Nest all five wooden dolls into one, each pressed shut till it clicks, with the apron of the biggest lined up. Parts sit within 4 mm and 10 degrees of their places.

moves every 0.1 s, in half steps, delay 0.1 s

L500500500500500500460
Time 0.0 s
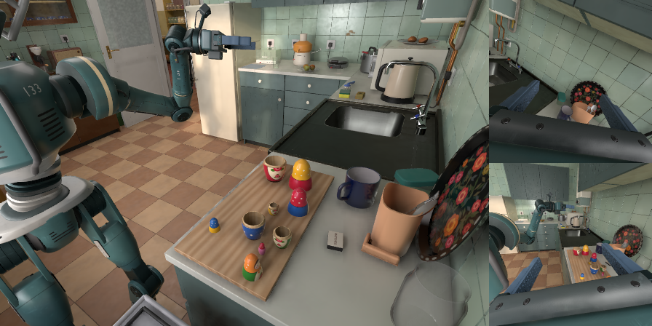C531 R407531336568506573572474435110e346599288 L505519445599506485487479403110e433579490

L500510489501502503460
L501524470506508507460
L502544447511514511460
L501560425514518514460
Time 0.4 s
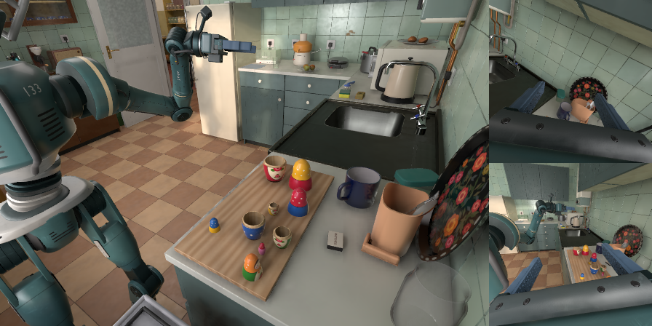C531 R407531336568506573572474435110e346599288 L505524438597511480482482403083e433579490

L502572412517520518460
L501574409517522518460
L501574409516522519461
L501574409516522519500e522446509
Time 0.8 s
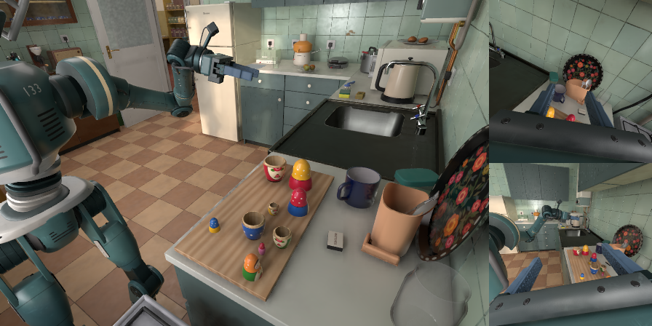C531 R407531336568506573572474435110e346599288 L505540419591527468469491405047e435573491

L500576411518522520500e529452499
L501576414518522520500e539482473
L502574412516524519500
L501574409516524519500
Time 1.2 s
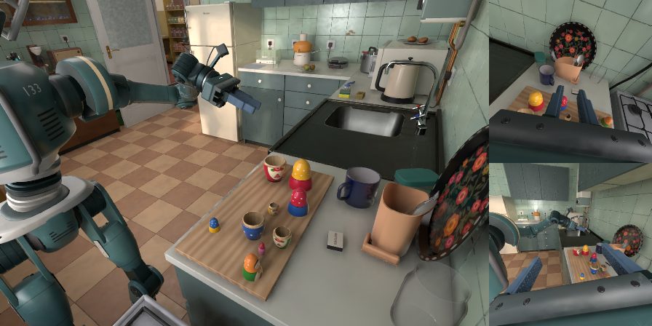C531 R407531336568506573572474435110e346599288 L505554403582542460457497410026e441567489

L499574409517522518500
L496574410518522518500
L496574410518524518500
L497572412516524519500
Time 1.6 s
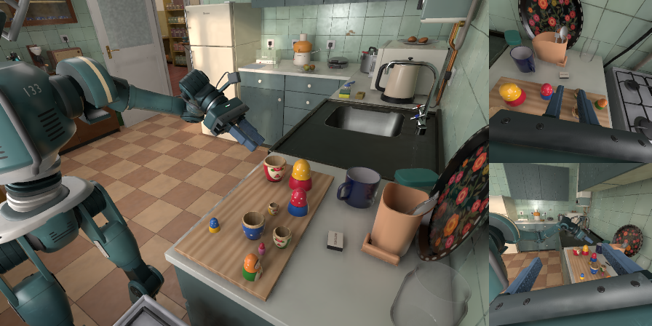C531 R407531336568506573572474435110e346599288 L505572381565560454441502419026e451577469

L498574415516522519500
L498574415517522518500
L497578419517522518500
L496582425517522518500
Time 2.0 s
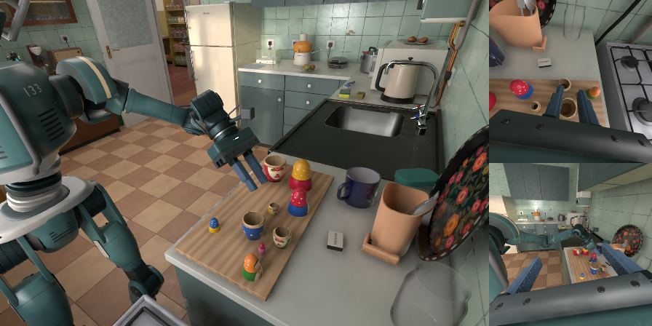C531 R407531336568506573572474435110e346599288 L505586365550572453429503429026e455580456

L497578440515518517500
L496572457514516514500
L497558475509512510500
L498540488506508507500
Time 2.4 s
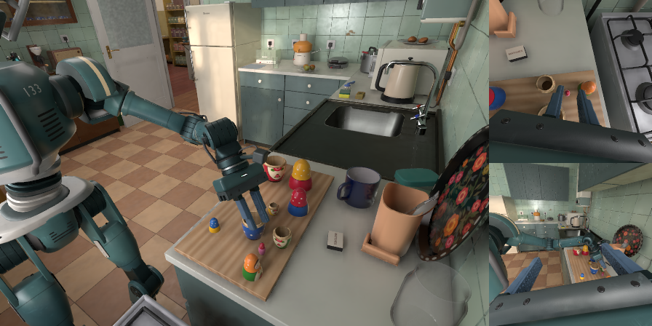C531 R407531336568506573572474435110e346599288 L504604352534583456420501440026e456583442

L499522497
L500510500501502503500
hold
hold
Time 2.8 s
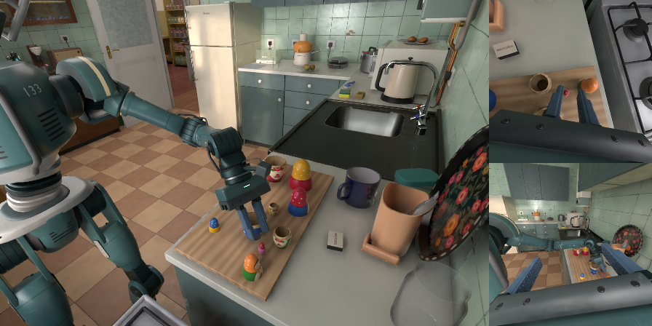C531 R407531336568506573572474435110e346599288 L504607352531584456419500442026e456583441

L502502501
L504512502
L506524500499500497500
L509532499
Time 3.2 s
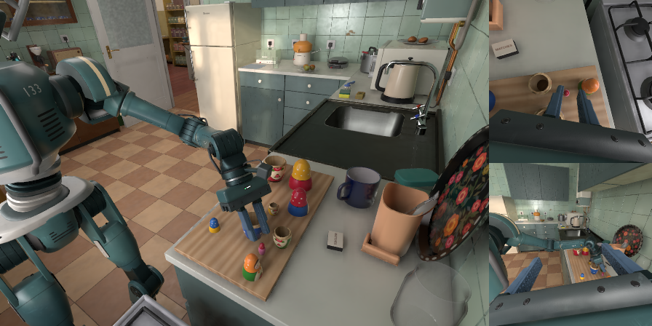C531 R407531336568506573572474435110e346599288 L504610352531584456418500442026e455584441

L512536498
L508530497
L503522497
hold
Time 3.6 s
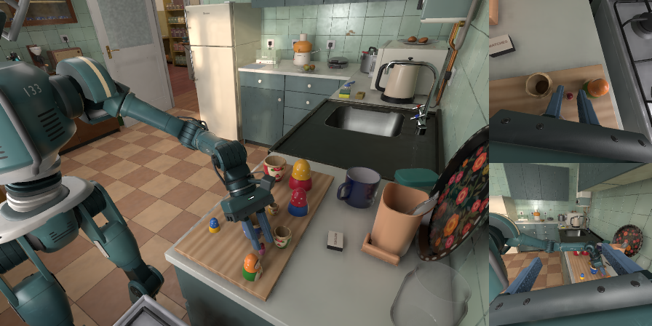C531 R407531336568506573572474435110e346599288 L506616351532584456418500442026e454586441

hold
L500500500
L500500500500500500483
hold
hold
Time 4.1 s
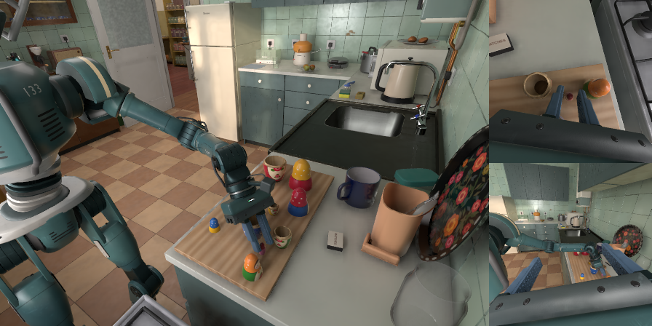C531 R407531336568506573572474435110e346599288 L506617351532584456418500442017e454586441

hold
hold
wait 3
L502478501500496500500
L502454505500490500500
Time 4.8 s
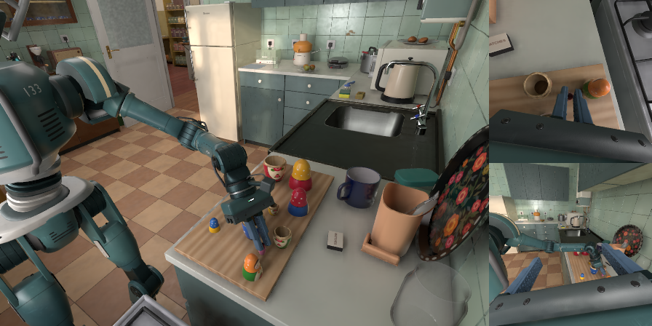C531 R407531336568506573572474435110e346599288 L506616351532584456418500442012e454586441

L509426521500484500500
L514416540500480500500
L521432569500478500500
L525460591500478500500
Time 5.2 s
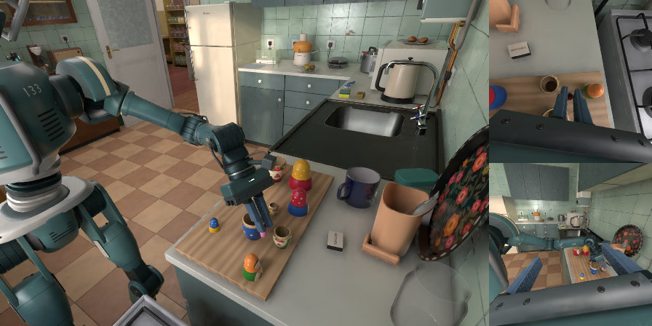C531 R407531336568506573572474435110e346599288 L508600357538584460426500432012e457580445

L529490603499480502500
L529510603500480500500
L524528588500482500500e477506560
L518536566502484501500
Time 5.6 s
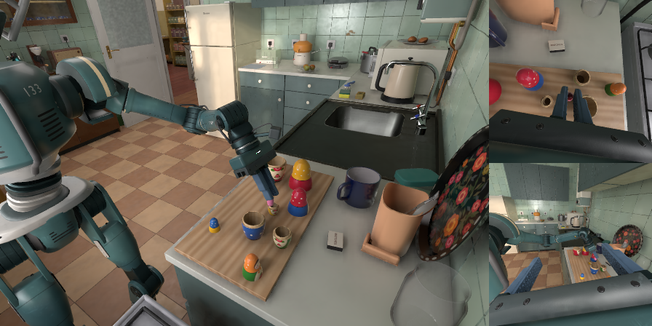C531 R407531336568506573572474435110e346599288 L514599379543583466438500422012e454579460

L511532537502490501500
L506524518500494500500
L501516507500496500500
L502508501
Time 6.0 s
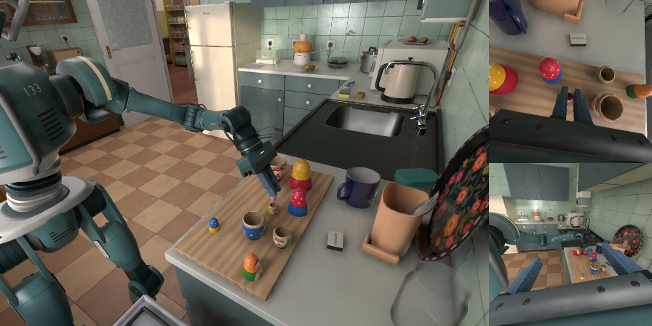C531 R407531336568506573572474435110e346599288 L517605386545584469443500418012e452580463

hold
hold
hold
L498512499503500499500
L498526499503500497500
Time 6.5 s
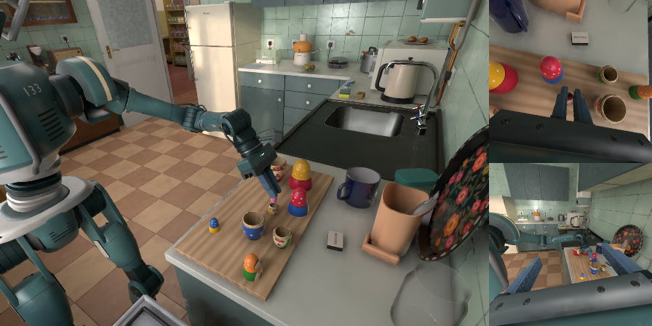C531 R407531336568506573572474435110e346599288 L517606386545584470444500417012e452581463

L499532502503500497500
L499532502
L500526500
L500518500500500500516
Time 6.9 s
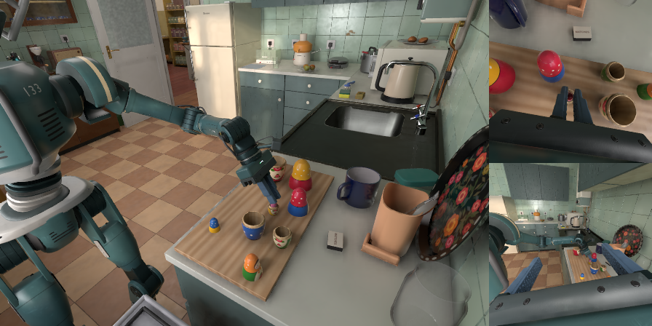C531 R407531336568506573572474435110e346599288 L516613386546584471444503417012e450583463

hold
L500502500
hold
hold
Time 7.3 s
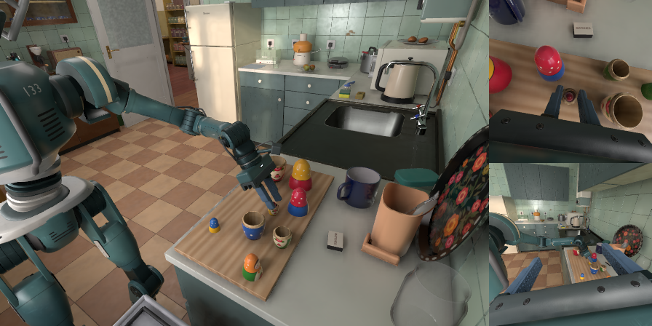C531 R407531336568506573572474435110e346599288 L517615386546584471444503417028e450583463

hold
hold
hold
L490482498498500499500
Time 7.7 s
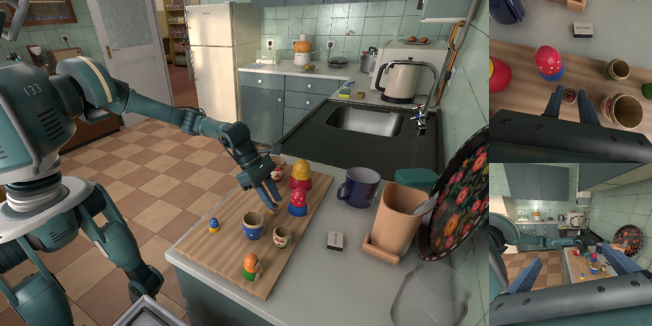C531 R407531336568506573572474435110e346599288 L517615386546584471444503417028e450583463

L475466492497502497500
L446464484494502493500
L417474476492502492516
L403486473492502492500
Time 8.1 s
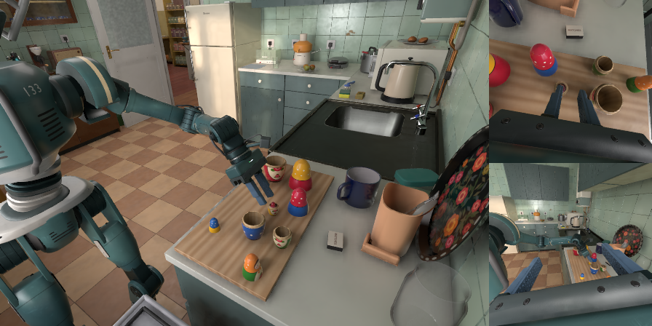C531 R407531336568506573572474435110e346599288 L506608383550581468443502418028e448583467

L399494471490502492500
L399500471492502492500
L403502473492504492500
L417506476494504493500
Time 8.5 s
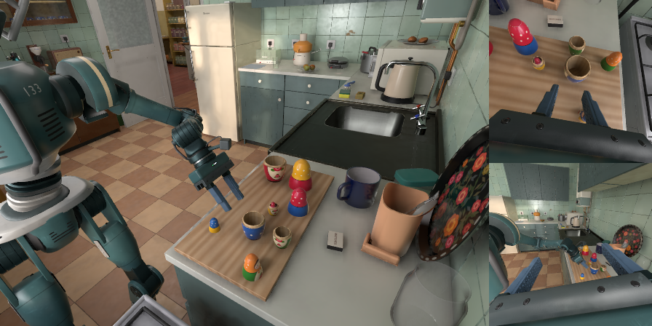C531 R407531336568506573572474435110e346599288 L484607378554575462442501419044e444588470

L434510481493502495500
L460510488
L477510493499500497500
L491508496
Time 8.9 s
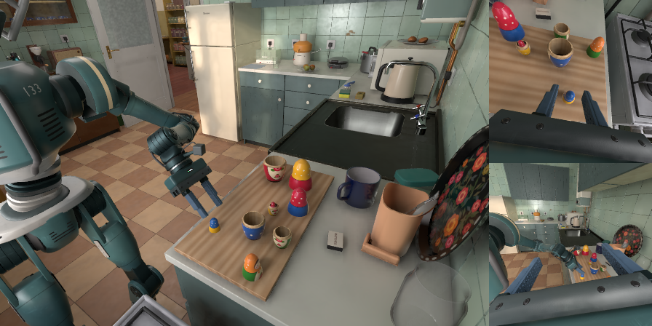C531 R407531336568506573572474435110e346599288 L474609375556572459441500419044e441591469

L496506498
hold
hold
hold
L509516495
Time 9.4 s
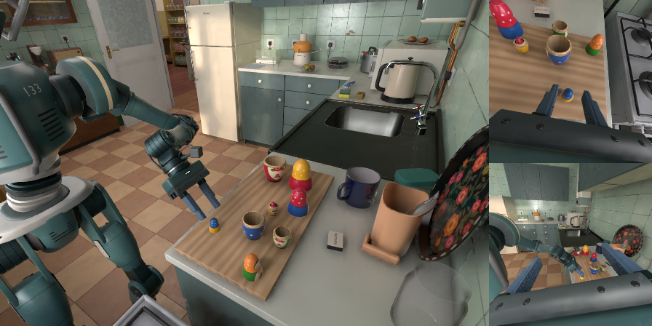C531 R407531336568506573572474435110e346599288 L474610375556572459441500419044e440592469

L516532492
L514536493
L507532494
L502520496
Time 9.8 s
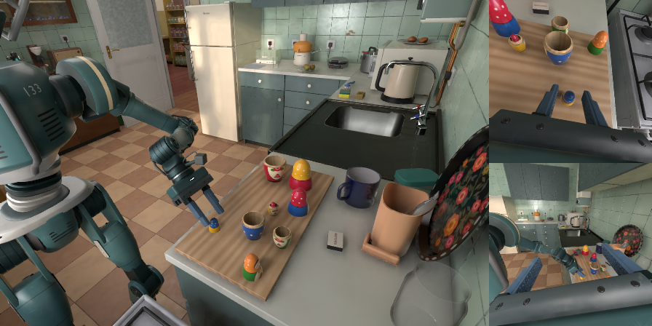C531 R407531336568506573572474435110e346599288 L476616373556572459441500419044e439594468

hold
hold
L500498500498500499466
hold
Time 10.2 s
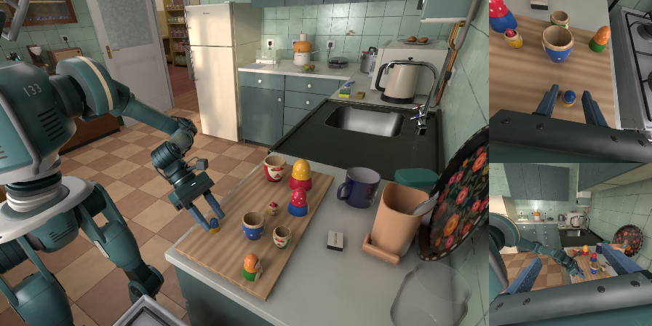C531 R407531336568506573572474435110e346599288 L476618373556572459441500419039e439594469

L500500500500500500500
hold
hold
hold
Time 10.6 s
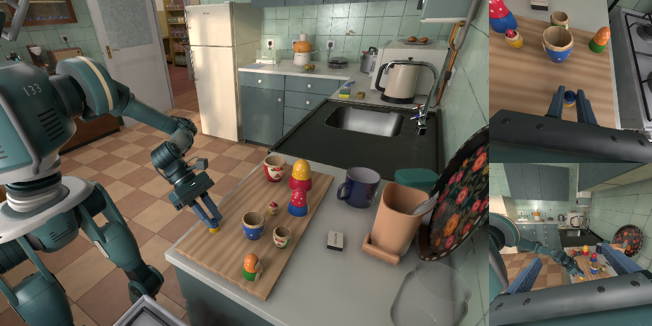C531 R407531336568506573572474435110e346599288 L476618373556572459441500419021e439594469

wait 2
L504478502500498500500
L511454505500496500500
L534436512500494500500
L561432521500492500500
